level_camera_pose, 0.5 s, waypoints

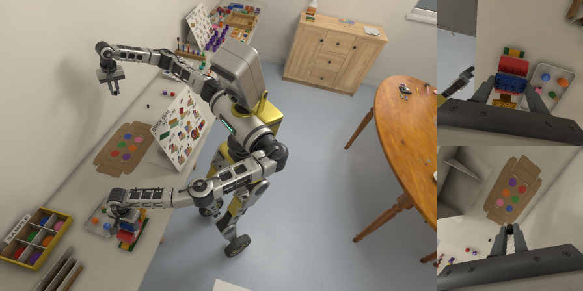R -425 762 995, 0 100 0, -86 0 -52, 14. L -270 997 438, 0 100 0, -96 0 29, 63. Base. Camera 1892, 7 74 67, 100 -10 0
R394690499500600500414500448014 L433749360500600500404500529063 B500500500

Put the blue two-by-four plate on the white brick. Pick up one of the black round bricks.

R394690499500600500414500448000 L432752360500600500404500528053
